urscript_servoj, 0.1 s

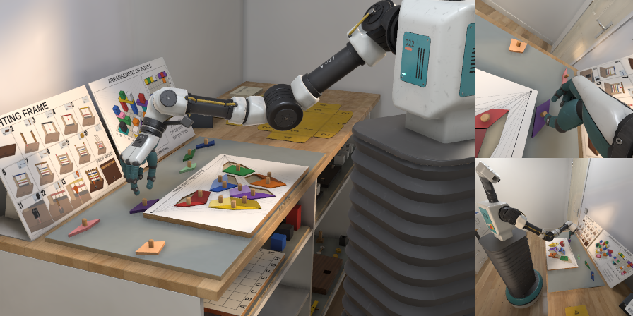R joints 36 27 63 47 -74 -42, 578 -403 935, -1 2 -100, 88 48 0, 17, tips 14 24 124, 15 70 125, 6 44 74, -10 40 66, -22 39 59. Torso joints 452. Base. Camera 991 1062 1567, -40 -85 -34, -91 42 0
servoj([0.6337, 0.4773, 1.0953, 0.8197, -1.2916, -0.7287])
rq_move(209)
set_thumb([0.014, 0.024, 0.124])
set_index([0.015, 0.070, 0.125])
set_middle([0.006, 0.044, 0.074])
set_ring([-0.010, 0.040, 0.066])
set_little([-0.022, 0.039, 0.059])
set_torso([0.452])
set_base([0.000, 0.000, 0.0000])

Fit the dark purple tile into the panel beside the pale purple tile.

servoj([0.6829, 0.4261, 0.9984, 0.6983, -1.1831, -0.6370])
set_thumb([0.015, 0.024, 0.124])
set_ring([-0.010, 0.040, 0.065])
set_little([-0.021, 0.039, 0.059])
set_base([0.000, 0.000, 0.0001])
